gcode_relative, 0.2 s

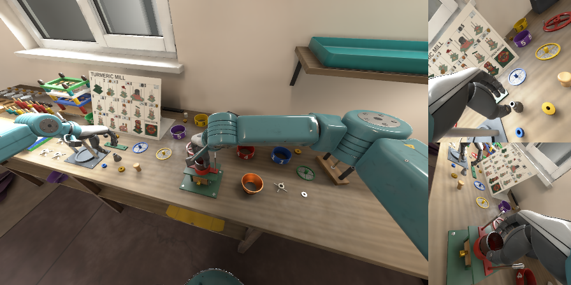R 486 43 123, -1 -1 -100, 87 49 -2, 43, tips 15 17 124, 24 76 125, 6 74 125. L 580 446 81, 0 0 -100, -96 26 0, 29, tips 15 -24 124, 24 -69 125, 7 -69 125. Base. Head 0 45. Camera 165 0 525, 71 0 -71, 0 -100 0

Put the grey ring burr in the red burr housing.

T1 G91 G1 X0.3 Y-0.1 Z-5.1 A0.0 B0.0 C0.0 S28.8
T2 G91 G1 X0.0 Y0.0 Z0.0 A0.0 B0.0 C0.0 S29.5
